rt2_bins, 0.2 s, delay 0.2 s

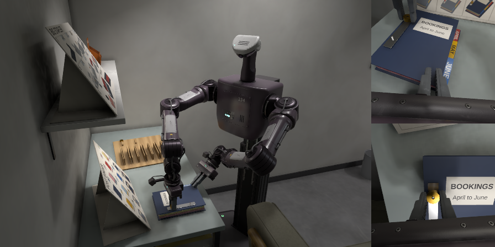R 547 -3 56, 0 -1 -100, -37 -93 1, 23. L 369 -47 52, 78 -16 -61, -20 -98 0, 7. Base. Camera 1115 687 834, -63 -67 -40, -73 69 0

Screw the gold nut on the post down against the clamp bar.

0 128 128 128 128 128 128 168 128 128 128 128 128 128 235 128 128 128
